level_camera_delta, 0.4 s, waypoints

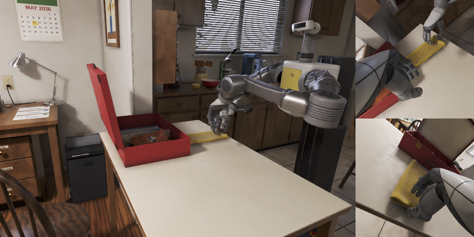R 268 493 1322, -13 99 -5, -91 -14 -38, 38, tips 14 24 134, 25 78 135, 6 78 135, -11 78 131. L 209 364 1061, 2 100 -7, 38 -7 -92, 30, tips 15 -27 134, 25 -74 135, 6 -74 135, -12 -74 132. Base. Camera 522, 1 30 95, 100 -3 0

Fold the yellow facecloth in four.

R506489503499500502499t500500500i501500501m500500500r500500500 L500500500500500500499t500501500i500500500m500499500r500500500 B500500500
